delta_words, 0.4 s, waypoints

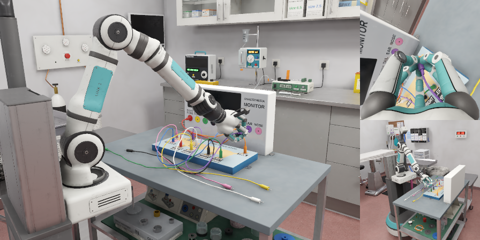R 244 389 1238, 65 60 47, -64 77 -11, 9, tips 0 -13 143, 11 -4 143, 9 10 143, -8 9 143, -11 -4 143. Base. Camera 537, -1 26 97, 100 2 0

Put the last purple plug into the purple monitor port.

R right 29 down 17 away 115 tipaway 1 ccw 19 tipright 14 close 9t500509494i485505489m489487490r510488490l516505489 B500500500
